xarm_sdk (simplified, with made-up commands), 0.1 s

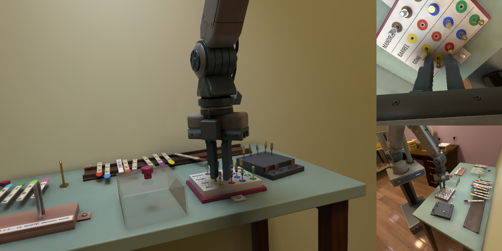R 500 206 47, 0 0 -100, -34 -94 0, 16. Camera -25 176 232, 97 16 -16, 15 -99 -8
arm.set_servo_cartesian([500.1, 205.6, 47.4, 180.0, -0.1, -20.1])
arm.set_gripper_position(124)

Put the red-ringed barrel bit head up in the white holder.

arm.set_servo_cartesian([500.2, 205.7, 60.3, 180.0, -0.1, -20.1])
